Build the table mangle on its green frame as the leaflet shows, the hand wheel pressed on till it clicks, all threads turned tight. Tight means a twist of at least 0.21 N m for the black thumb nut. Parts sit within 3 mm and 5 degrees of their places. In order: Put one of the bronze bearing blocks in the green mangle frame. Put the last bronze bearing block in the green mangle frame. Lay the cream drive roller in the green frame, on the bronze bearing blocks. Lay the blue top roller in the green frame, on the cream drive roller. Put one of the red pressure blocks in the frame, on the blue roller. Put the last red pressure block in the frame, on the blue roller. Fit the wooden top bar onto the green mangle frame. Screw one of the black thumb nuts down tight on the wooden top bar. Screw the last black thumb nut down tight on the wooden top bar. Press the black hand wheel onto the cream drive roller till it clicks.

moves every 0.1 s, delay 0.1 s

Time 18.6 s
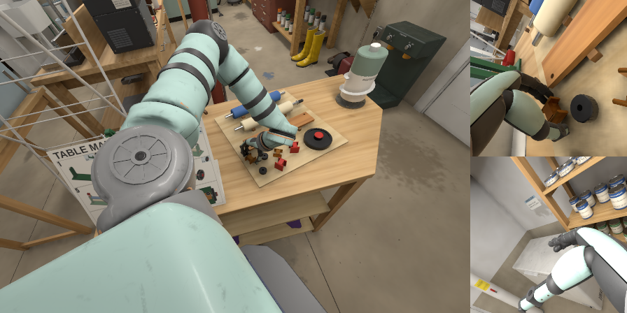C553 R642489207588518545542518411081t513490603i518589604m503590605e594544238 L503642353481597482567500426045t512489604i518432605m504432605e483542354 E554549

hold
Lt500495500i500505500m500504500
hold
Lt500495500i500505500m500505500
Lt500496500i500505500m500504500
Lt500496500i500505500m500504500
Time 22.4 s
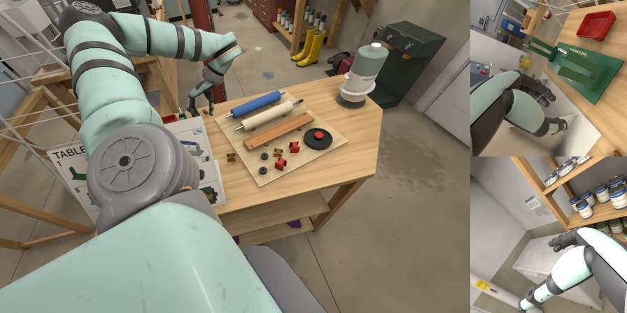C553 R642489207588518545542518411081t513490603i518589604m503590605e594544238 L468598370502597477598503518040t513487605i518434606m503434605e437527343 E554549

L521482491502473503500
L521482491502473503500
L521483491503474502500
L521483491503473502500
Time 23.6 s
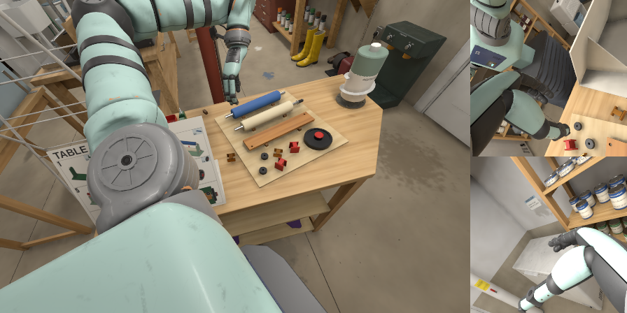C553 R642489207588518545542518411081t513490603i518589604m503590605e594544238 L498576360505600498510502599046t513490605i518432606m503432605e442525345 E554549

L513488493502482502500
L510491495501486501500
L506494496501492500500
hold
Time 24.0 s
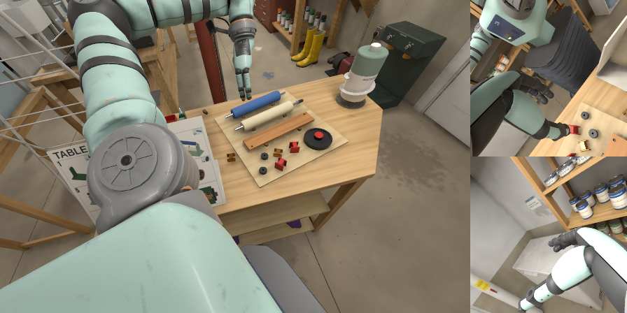C553 R642489207588518545542518411081t513490603i518589604m503590605e594544238 L502573359503600501493500600046t513490605i518432606m503432605e441524344 E554549

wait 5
L499499498
hold
hold
hold
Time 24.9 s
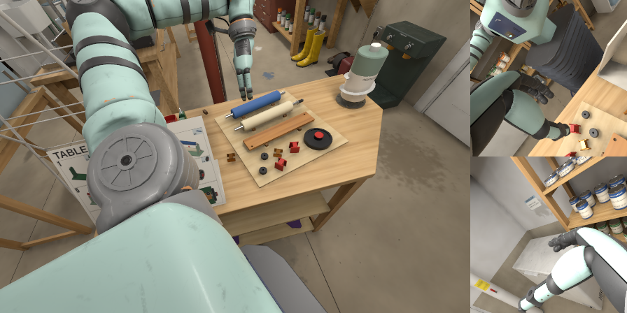C553 R642489207588518545542518411081t513490603i518589604m503590605e594544238 L502573359504600501493500600046t513490605i518432606m503432605e440525344 E554549

B494503502
B482508506
B470514509
B465516511
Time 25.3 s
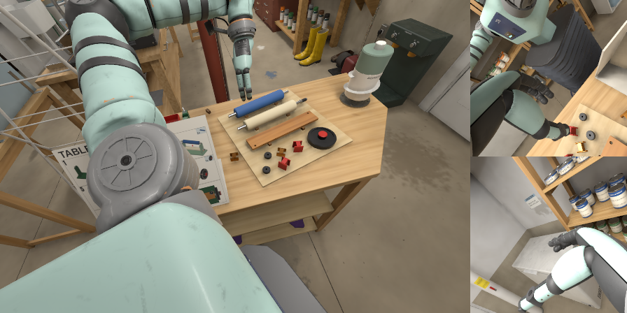C553 R641489207587518545542519411081t513490603i518589604m503590605e593544238 L500573358503600501493499600046t513490605i518432606m503432605e440524344 E554549

B470514510
B483508505
hold
hold
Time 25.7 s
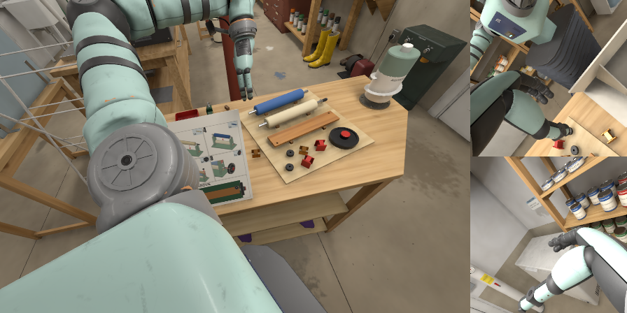C553 R643488207588517545542518411081t513490603i518589604m503590605e597545238 L504573359504600501493500600046t513490605i518432606m503432605e444525345 E554549

hold
hold
L490497498
hold
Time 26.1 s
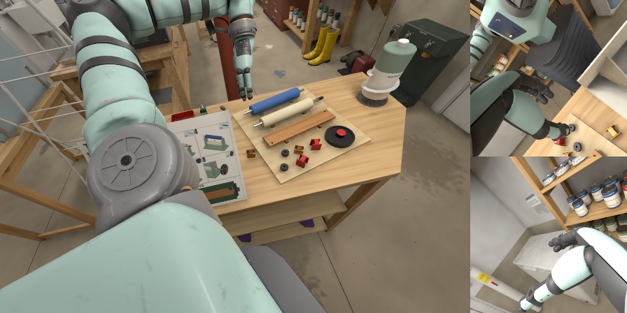C553 R641489207588518545542518411081t513490603i518589604m503590605e593544238 L501573358503600501493500600046t513490605i518432606m503432605e439524344 E554549

hold
hold
hold
L503510500
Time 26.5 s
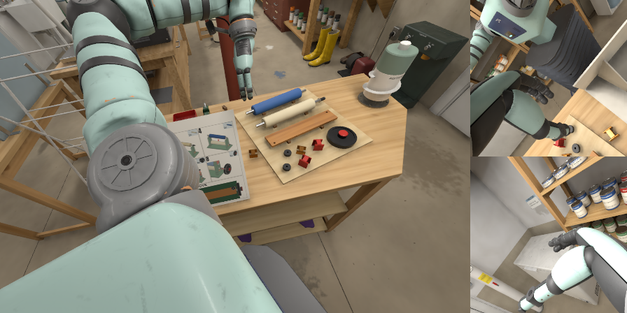C553 R642489207588518545542518411081t513490603i518589604m503590605e593545238 L502574359503600501493500600046t513490605i518432606m503432605e440525344 E554549

L501524500
L500535499
L500543499
L501547499
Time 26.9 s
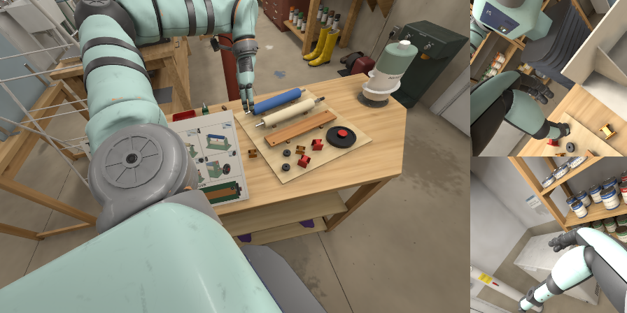C553 R642488207588518545542518411081t513490603i518589604m503590605e594544238 L503589359503600500493500600046t513490605i518432606m503432605e443527346 E554549

L501547499
L500547499
L500547499
L500546498e518515509
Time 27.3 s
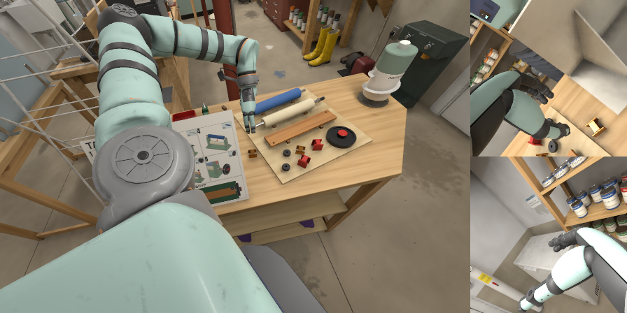C553 R642489207588518545542518411081t513490603i518589604m503590605e594544238 L503611359503600500493500600046t513490605i518432606m503432605e449533350 E554549

L500544498e520515509
L500537499
L499527499
L499514498
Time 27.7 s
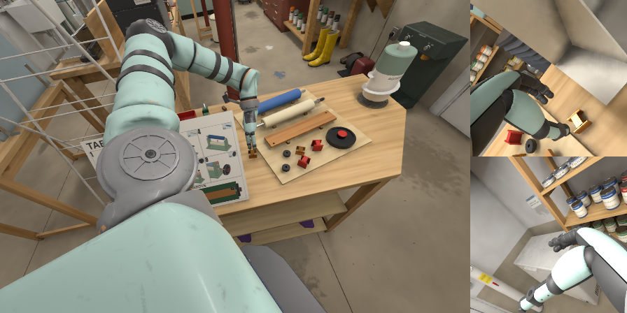C553 R642489207588518545542518411081t513490603i518589604m503590605e594545238 L503629359503600500493500600046t513490605i518432606m503432605e455539353 E554549

hold
hold
hold
hold
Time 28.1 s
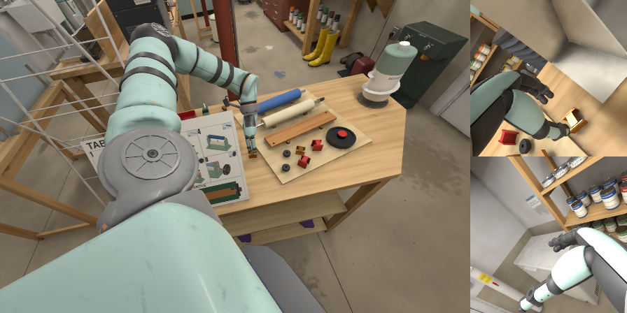C553 R642489207588518545542518411081t513490603i518589604m503590605e594545238 L503630359504600501493500600046t513490605i518432606m503432605e456540353 E554549

hold
L500498500
hold
L500497499
hold
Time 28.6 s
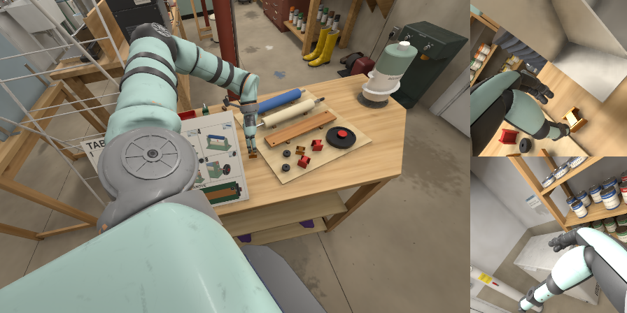C553 R642489207588518545542518411081t513490603i518589604m503590605e594545238 L503629360504600501493500600046t513490605i518432606m503432605e456540353 E554549

hold
hold
L500512498
L500525498
L500526498
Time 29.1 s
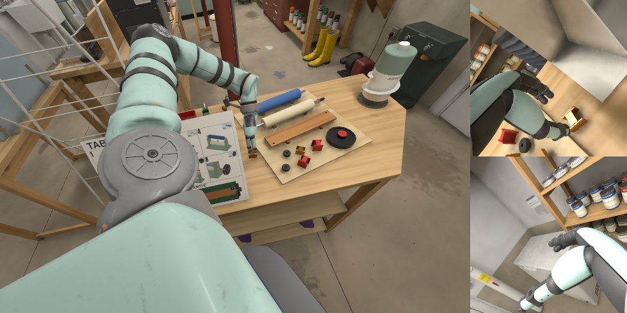C553 R642489207588518545542518411081t513490603i518589604m503590605e594545238 L504635359504600500493500600046t513490605i518432606m503432605e458543354 E554549

L499521499500500500500
L499517499
L500513498
L500507498
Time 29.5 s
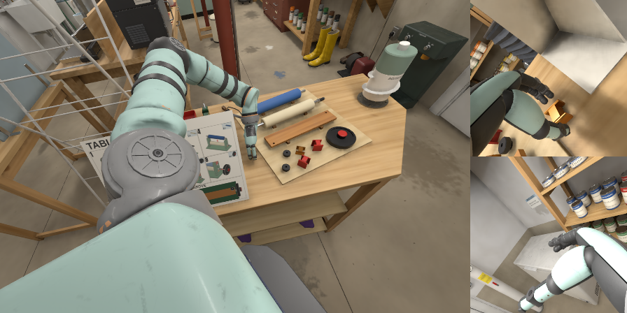C553 R642489207588518545542518411081t513490603i518589604m503590605e594545238 L503644359503600500493500600046t513490605i518432606m503432605e461548354 E554549

hold
hold
hold
Lt500494500i500505500m500505500
hold
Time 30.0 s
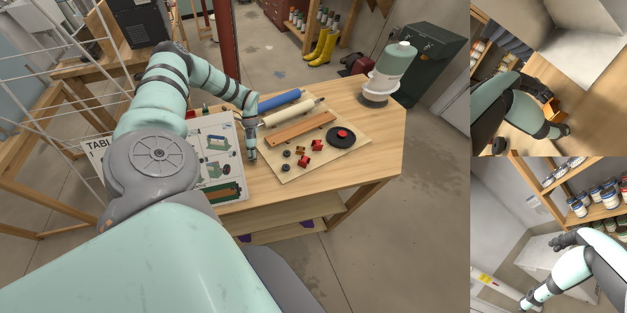C553 R642489207588518545542518411081t513490603i518589604m503590605e594545238 L503645359504600500493500600041t513487605i518434606m503434605e461549354 E554549

Li500505500m500505500
Lt500495500i500507500m500505500
Lt500495500i500507500m500505500
Lt500495500i500507500m500505500
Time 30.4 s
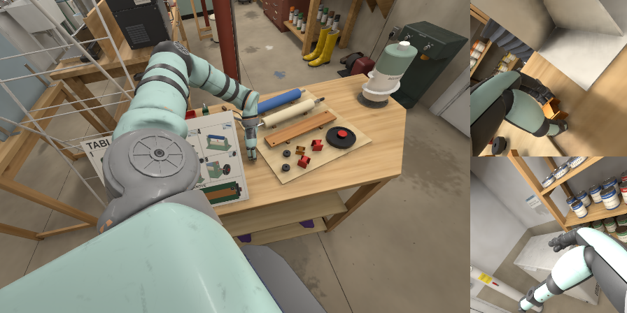C553 R642489207588518545542518411081t513490603i518589604m503590605e594545238 L503645359504600500493500600029t513482605i518441606m504440605e461549354 E554549

Lt500495500i500507500m500505500
Lt500500499i500502499m500505500
Lt500495499i500505499m500501500
Lt501488497i499507498m500501499
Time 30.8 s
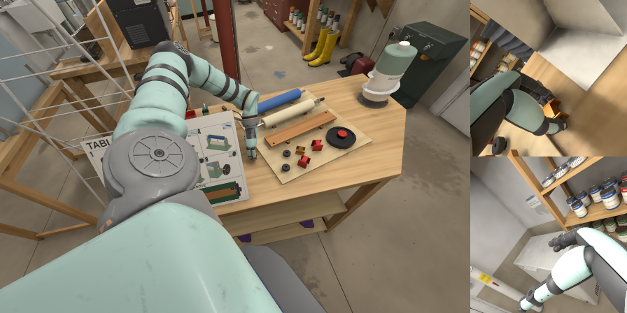C553 R642489207588518545542518411081t513490603i518589604m503590605e594545238 L503645359504600500493500600027t513483605i518443606m504443606e461549354 E554549

Lt501483496i499510497m500502498
Lt501483496m500503498
L500490499i500511497m500504499
L500475499m500504499
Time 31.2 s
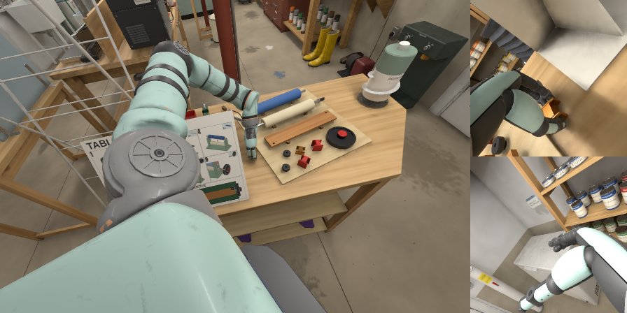C553 R642489207588518545542518411081t513490603i518589604m503590605e594545238 L503643359504600500493500600025t512480604i518443606m503442605e461548354 E554549

L500462501500502500500
L499455506500505500500t502485496
L498452513500509500500
L498452520500512501500
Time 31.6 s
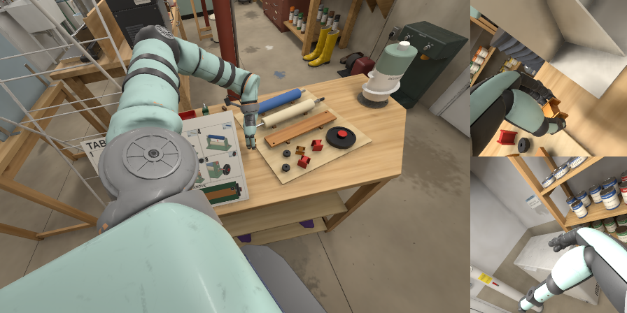C553 R642489207588518545542518411081t513490603i518589604m503590605e594545238 L503623364504600500503500600025t512480604i519443606m503442605e456539353 E554549

L498453525499514501500
L498453527499516500500e515486500
L498453527500516500500
L497453527501516501500
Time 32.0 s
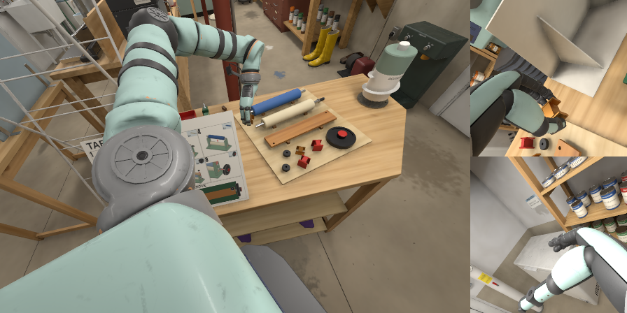C553 R642489207588518545542518411081t513490603i518589604m503590605e594545238 L502605375504600499523500597025t512480604i519443606m503442605e460532352 E554549

L494457527501519501500
L489464526500523500500
L484474524500526501500
L479483522501527501500
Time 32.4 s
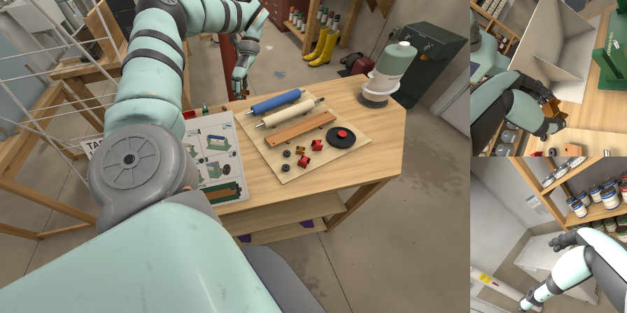C553 R642489207588518545542518411081t513490603i518589604m503590605e594545238 L496590388503600498558500582025t512480604i519443606m503442605e467527352 E554549

L475491519501528501500
L472496515500529501500
L467499508500529500500
L462500500501528500500e465497494
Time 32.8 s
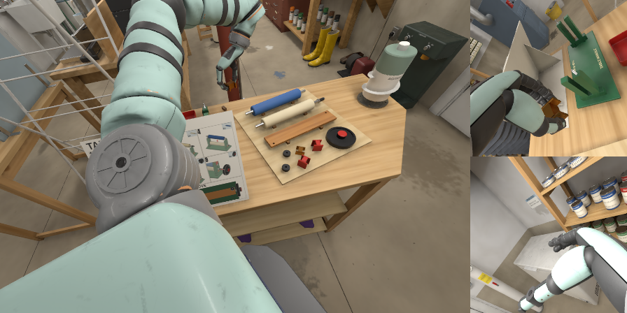C553 R642489207588518545542518411081t513490603i518589604m503590605e594545238 L485589394502600497584500555025t512480604i519443606m503442605e463523350 E554549

L459502490501526501500e454502491
L457504481500523501500e445507485
L464508480500517500500
L477516485500510500500
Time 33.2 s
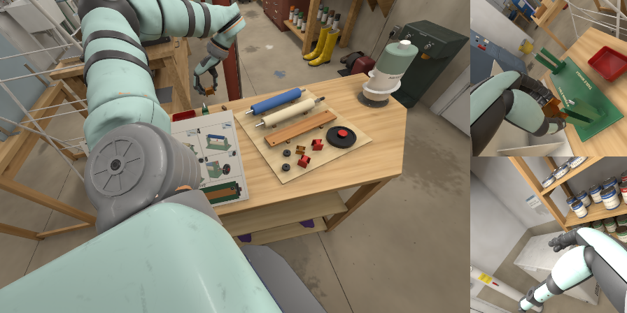C553 R642488207588518545542518411081t513490603i518589604m503590605e594544238 L467591388501600497597500523025t512480604i519443606m503442605e441525344 E554549

L489515491499505500500
L497507496t503485497
hold
hold
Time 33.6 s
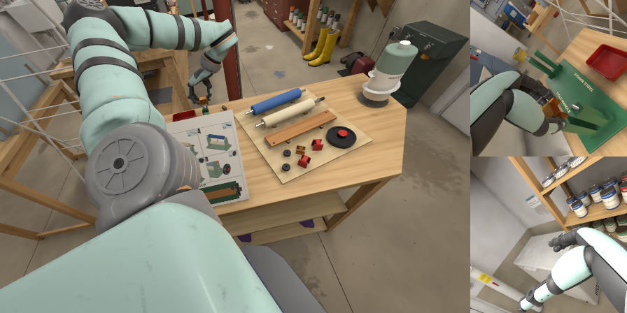C553 R642489207588518545542518411081t513490603i518589604m503590605e594545238 L464596386501600496598500519025t513480605i519443606m503442605e438526343 E554549

hold
hold
hold
hold
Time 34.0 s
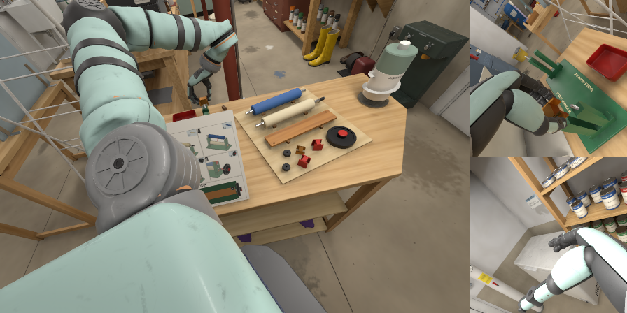C553 R642489207588518545542518411081t513490603i518589604m503590605e594544238 L465596386501600496598500519025t514480605i519443606m503442605e438526343 E554549

L499497499
L499497498
hold
hold
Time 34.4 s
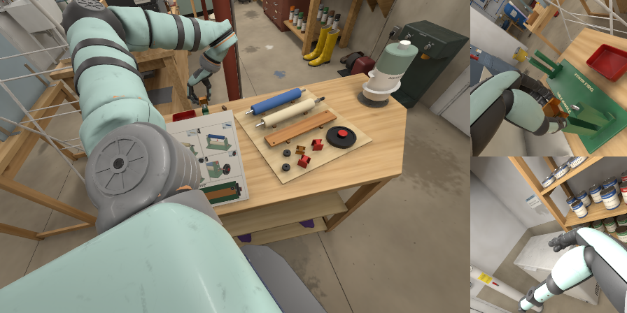C553 R642489207588518545542518411081t513490603i518589604m503590605e594544238 L464596386501600496598500519025t514480605i519443606m503442605e438526343 E554549

L498509499
L498519500
L499518500
L499514499
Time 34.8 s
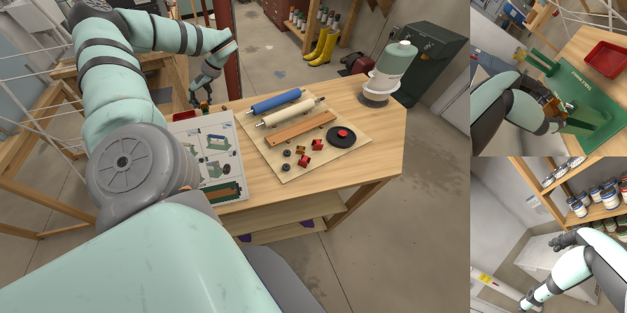C553 R642489207588518545542518411081t513490603i518589604m503590605e594544238 L464604386501600496598500519025t514480605i519443606m503442605e440527345 E554549

L499511498
L499509498
L500508498500500500500
L500509499498500500500
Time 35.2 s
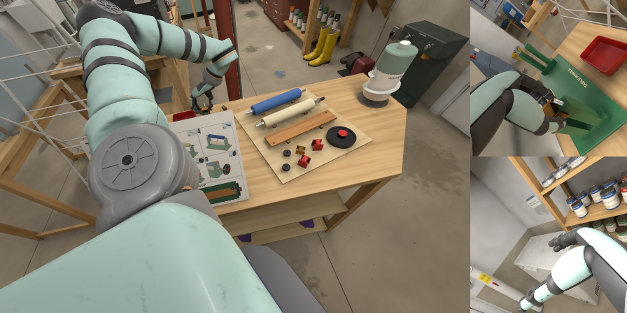C553 R642489207588518545542518411081t513490603i518589604m503590605e594544238 L464608386500600496598500519025t514480605i519443606m503442605e442528346 E554549

L500510500494500499500t500485496
L499510501490500498500
L499512501486500497500
L499514501483500496500
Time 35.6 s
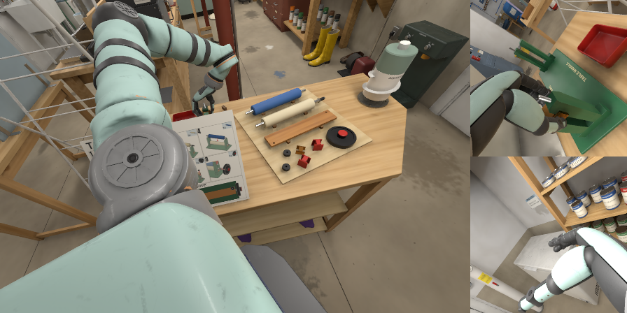C553 R642489207588518545542518411081t513490603i518589604m503590605e594544238 L463614386503598481598501519025t513480605i519443606m503442605e448530349 E554549

L500515502482500496500
L499516501482500496500
L499516501483500497500
L499516501484501497500
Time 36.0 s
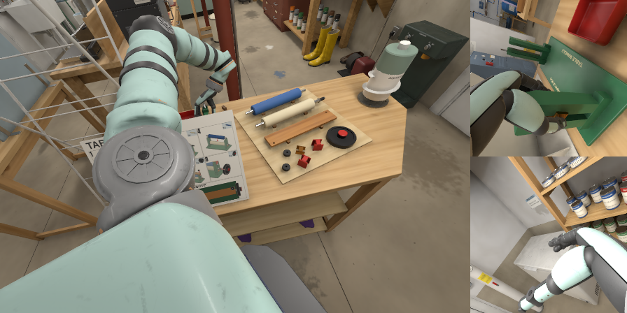C553 R642489207588518545542518411081t513490603i518589604m503590605e594544238 L463622387508589454598501520025t513480605i519443606m503442605e461540354 E554549

L500516501487501497500e523537505
L500516500491500498500e516537502
L499517499495500499500
L499517498
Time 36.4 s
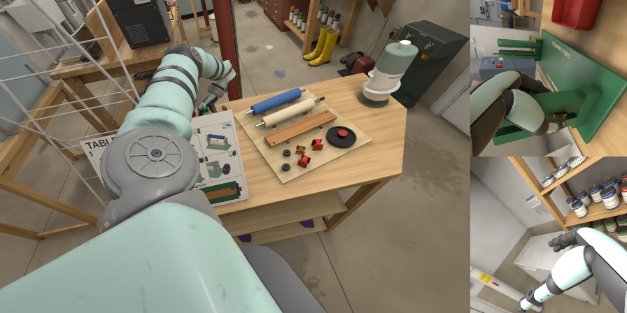C553 R642489207588518545542518411081t513490603i518589604m503590605e594544238 L463631387511580441598501519025t513480605i519443606m503442605e468554355 E554549

L500513498
L500508498
L499503498
hold
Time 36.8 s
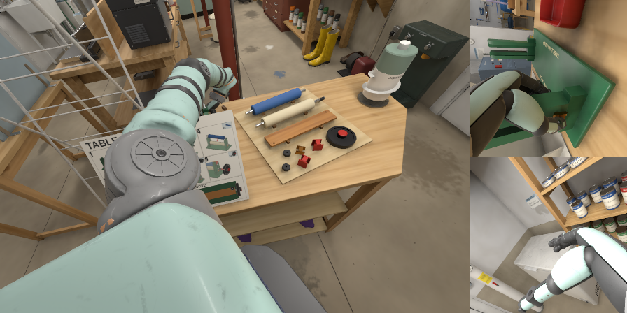C553 R642489207588518545542518411081t513490603i518589604m503590605e594544238 L463634387511580441598501519025t513480605i519443606m503442605e470559354 E554549

L500499498
hold
L500498499
hold
hold
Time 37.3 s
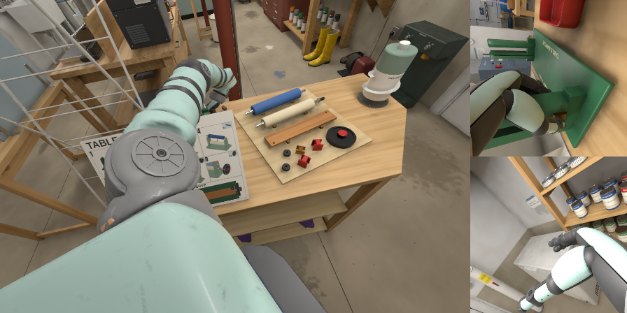C553 R642489207588518545542518411081t513490603i518589604m503590605e594544238 L463634387511580441598501519025t513480605i518443606m503442605e470560354 E554549

hold
Lt502487497i499510497
Lt501495499i499504499m500502499
Lt500501500i500499500m500499500
L499498498t500501500
Lt500501500i501498500m500498500
Lt500502500i500498500m500497500
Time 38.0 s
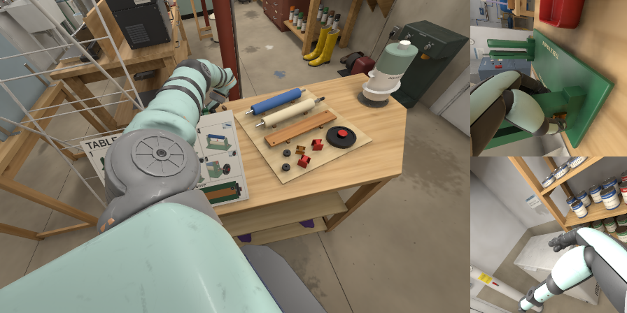C553 R642489207588518545542518411081t513490603i518589604m503590605e594544238 L463635387511580441598501519029t512482605i518441606m503441605e470559354 E554549

Lt500504500i500495500m500495500
L500498498t500509500i500490500m500490500
Lt500507500m500493500
hold
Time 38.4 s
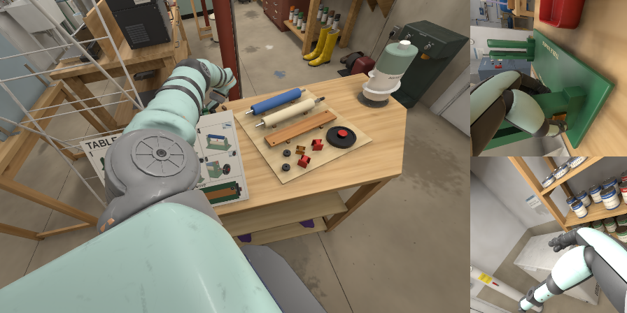C553 R642489207588518545542518411081t513490603i518589604m503590605e594544238 L463635387511580441598501519044t512489605i519433606m503432605e470559354 E554549

Li499498500
hold
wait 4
L500497498
L499487498
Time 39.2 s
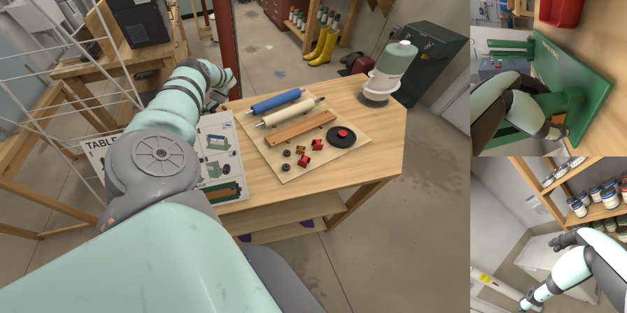C553 R642489207588518545542518411081t513490603i518589604m503590605e594544238 L463634387511580441598501519047t512490605i518431606m503431605e470559354 E554549

L499473499
L499463499
L499458499
L499456500
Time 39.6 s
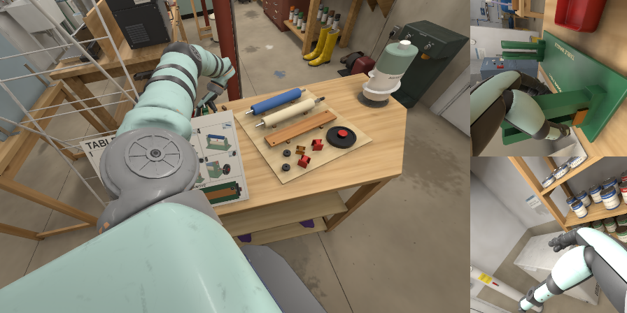C553 R642489207588518545542518411081t513490603i518589604m503590605e594544238 L463618388511580442598501519047t512490605i518431606m503431605e466547355 E554549

L499456500
L502456498500498500500e491476496
L507455495500496500500
L517459489500492501500
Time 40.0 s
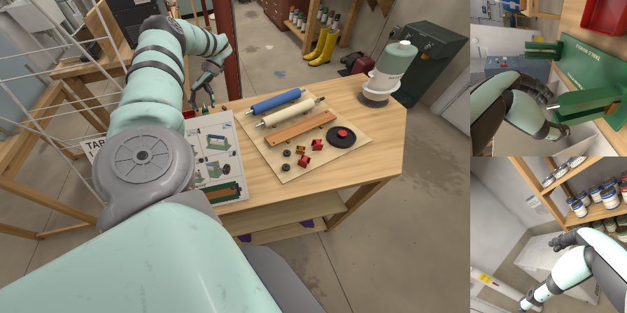C553 R642489207588518545542518411081t513490603i518589604m503590605e594545238 L464602388513581443598500522047t512490605i518431606m503431605e461534353 E554549

L528465483501487502500
L536477479502482502500
L541490476502480502500
L541504475501480502500
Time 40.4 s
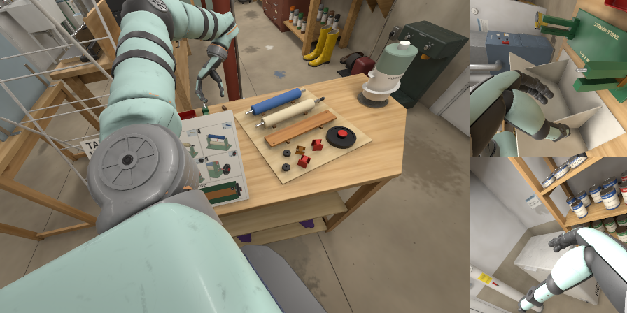C553 R642489207588518545542518411081t513490603i518589604m503590605e594545238 L482592379525584451588502548047t512490605i518431606m503431605e458528351 E554549

L539515477501480501500
L532519481501484501500
L523519486501488501500
L513513491501493500500
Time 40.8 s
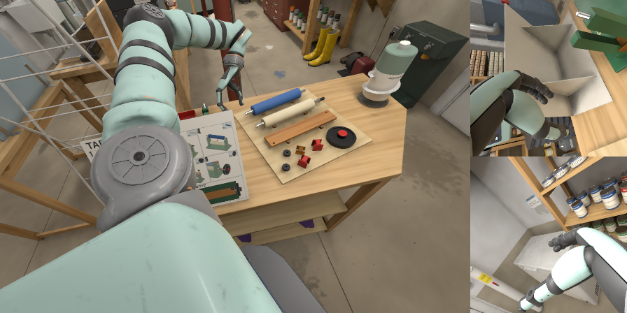C553 R642489207588518545542518411081t513490603i518589604m503590605e594544238 L494600373532585458577503564047t512490605i518431606m503431605e457533352 E554549

hold
hold
hold
hold
